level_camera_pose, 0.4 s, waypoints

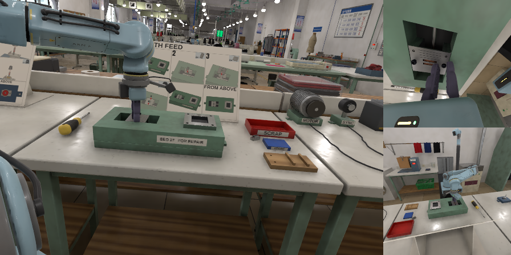R -135 222 619, 1 100 -1, 40 -1 -92, 15. Base. Camera 298, 3 36 93, 100 -8 0
R466555405501600499540499408015 B500500500

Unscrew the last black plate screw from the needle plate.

R467555405501600499570499428000
